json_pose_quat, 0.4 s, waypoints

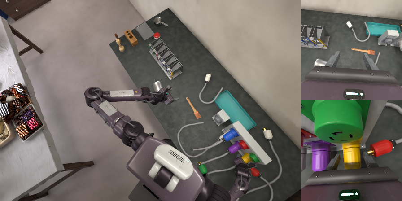R 376 -401 66, 49 -10 -86, -35 -93 -9, 74. L 445 243 279, 62 -23 -75, -34 -94 0, 74. Base. Camera 124 14 1393, 16 29 -94, 61 -78 -13
{"right": {"position": [0.376, -0.401, 0.066], "rotation": [0.005, 0.948, -0.182, 0.262], "gripper": 0.074}, "left": {"position": [0.445, 0.243, 0.279], "rotation": [0.061, 0.920, -0.163, 0.350], "gripper": 0.074}, "base": [0.000, 0.000, 0.000]}

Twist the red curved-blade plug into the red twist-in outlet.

{"right": {"position": [0.340, -0.404, 0.132], "rotation": [-0.020, 0.965, -0.061, 0.253]}, "left": {"position": [0.444, 0.244, 0.279]}}
